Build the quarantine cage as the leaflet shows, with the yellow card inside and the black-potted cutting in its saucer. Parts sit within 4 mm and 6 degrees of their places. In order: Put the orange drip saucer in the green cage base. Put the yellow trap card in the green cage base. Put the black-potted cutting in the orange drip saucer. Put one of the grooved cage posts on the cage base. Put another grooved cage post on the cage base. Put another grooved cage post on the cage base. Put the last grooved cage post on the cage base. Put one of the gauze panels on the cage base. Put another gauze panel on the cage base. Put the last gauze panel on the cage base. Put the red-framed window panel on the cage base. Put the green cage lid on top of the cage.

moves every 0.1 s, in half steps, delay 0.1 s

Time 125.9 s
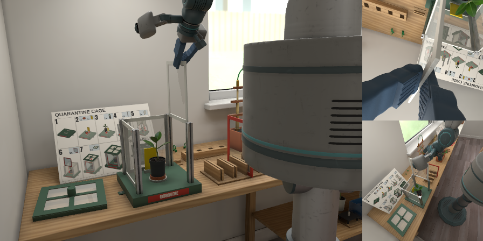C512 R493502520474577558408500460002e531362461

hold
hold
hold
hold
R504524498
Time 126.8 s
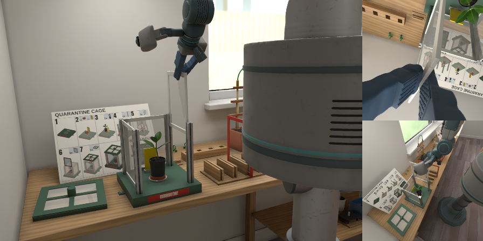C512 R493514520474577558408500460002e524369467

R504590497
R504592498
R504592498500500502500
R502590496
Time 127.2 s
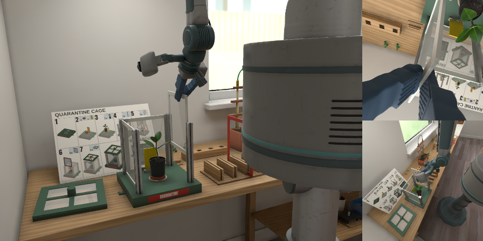C512 R493533520474577558408500460002e513386478

R502586496
R502572496
R502556498
R502536498
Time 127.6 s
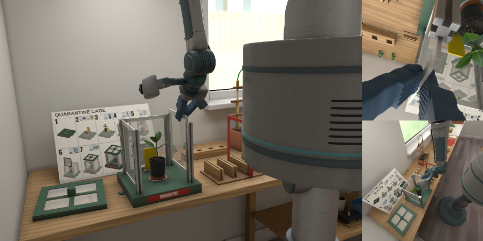C512 R493550520474577558408499460002e506404485

R502520498
R502506498
R502500498
hold
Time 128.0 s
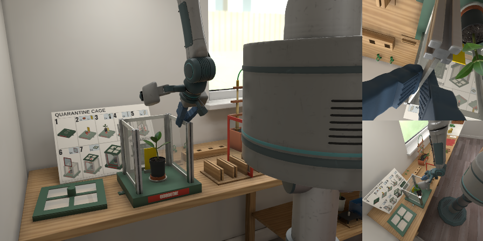C512 R493554520474577558408499460002e505410487

hold
R502498498502500500514
hold
hold
hold
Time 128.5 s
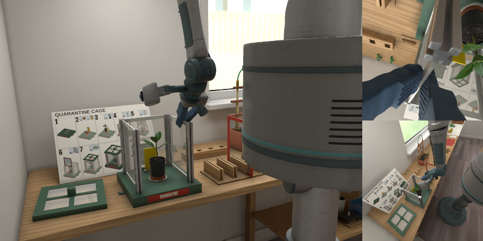C512 R493554520474577558408499460008e505410487

hold
R502496496
hold
hold
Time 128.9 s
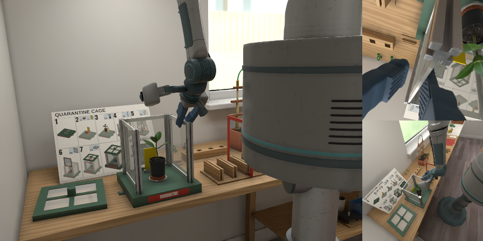C512 R493554520474577559408499460020e505411487

hold
R498496498
R495490495
R495474495
R500452496
R510424501500498500500
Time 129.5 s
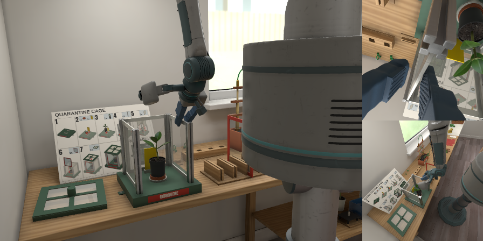C512 R492553519474577559408499460020e504409486

R523408507
R557426515500496498500
R588462519500494496500
R612500520499494494500
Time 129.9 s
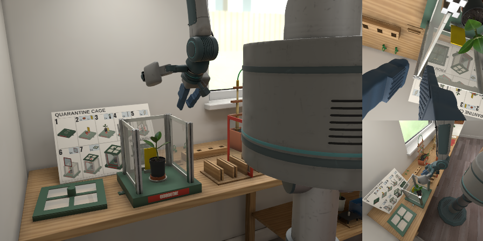C512 R497537521473577558409500458020e514393484

R617520516499496494500
R617528512497498496500
R616528510
R617528512498504500500
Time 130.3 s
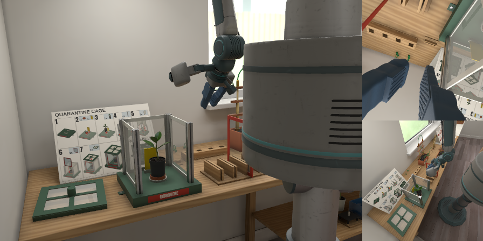C512 R519540525474578556411503455020e531395498

R617528512500506502500
R613526514502506502500
R607526513502506504500
R589520511503506504500
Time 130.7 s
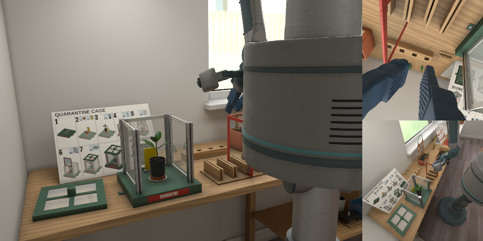C512 R543546529474578556410502457020e556403511

R568514508504506502500
R536508502
hold
hold
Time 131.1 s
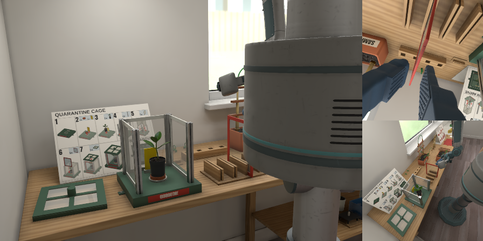C512 R557550531475577559408500460020e574408514

hold
hold
hold
hold
R498498498
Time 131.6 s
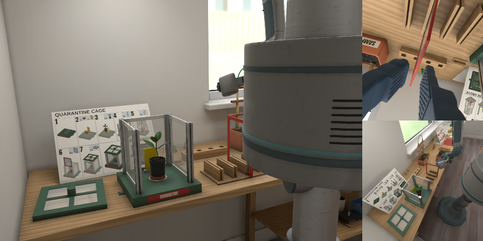C512 R557550531475577559408501460020e574408514

hold
hold
hold
R492514513
R486532529
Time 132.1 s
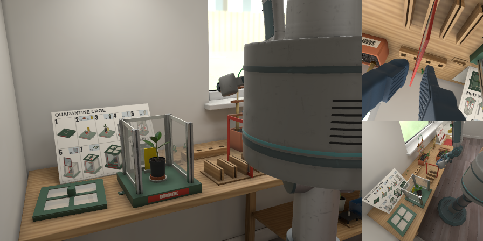C512 R557550531475577559408501460020e573408514

R484548534
R488546529
R498534516
R507518507
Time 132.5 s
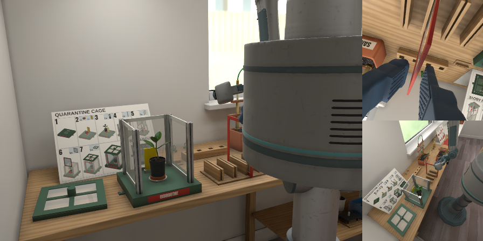C512 R554558537475577559408501460020e570416517

R510506501
hold
hold
R500498498500500500480
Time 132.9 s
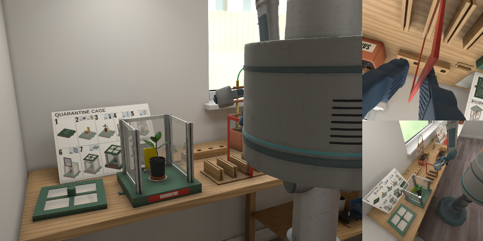C512 R555561538475577559408501460020e571418518

hold
hold
hold
hold
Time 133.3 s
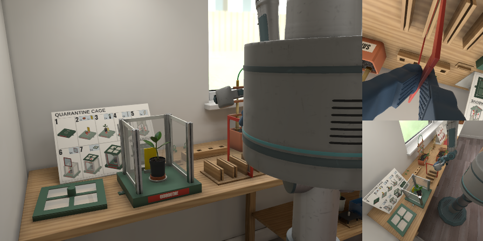C512 R555561538475577559408501460003e571418518

hold
R500464496
R500428496
R500396498
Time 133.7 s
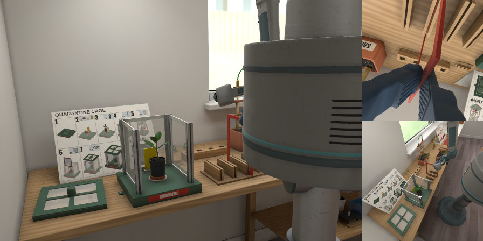C512 R555557538475577558408500460003e571417517

R498384498
R493378495502496500500
R485378490502490500500
R476382483500484502500
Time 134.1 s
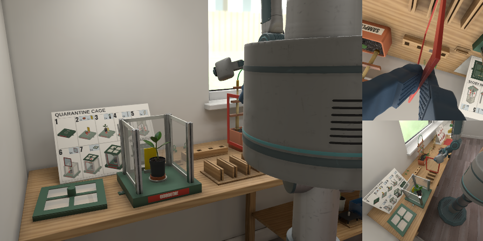C512 R554534537474577558409501459003e571393507

R466384478500478502500
R459388471500472500500
R452392466502466500500
R444400463502462500500
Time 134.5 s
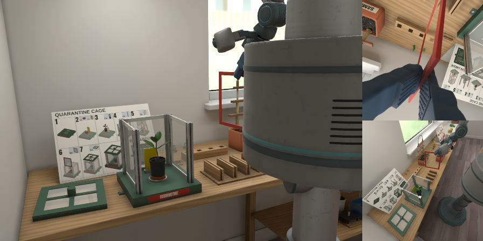C512 R547511533465577553417501445003e571370488

R438410460500460502500
R436430462500458502500
R434450462500458500500
R432472462500458500500
